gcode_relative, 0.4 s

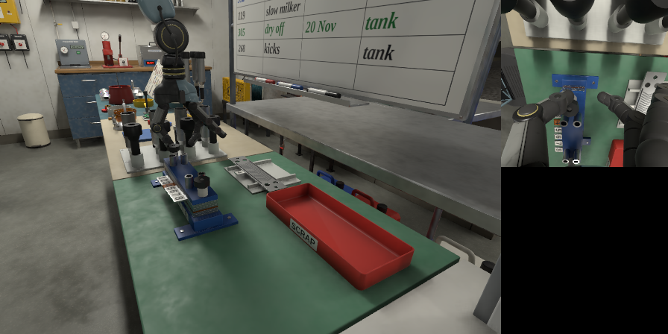R 699 138 121, 1 1 -100, 99 -15 0, 42, tips 0 -31 175, 30 123 159, 0 34 178, -30 123 158. Base. Camera 385 -614 380, 56 73 -40, 80 -60 1

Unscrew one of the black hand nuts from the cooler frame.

G91 G1 X8.1 Y-44.3 Z-0.3 A0.0 B0.0 C0.0 S51.6
M100 (thumb) 0.0 -3.3 1.0
M100 (base) -0.2 0.0 0.0
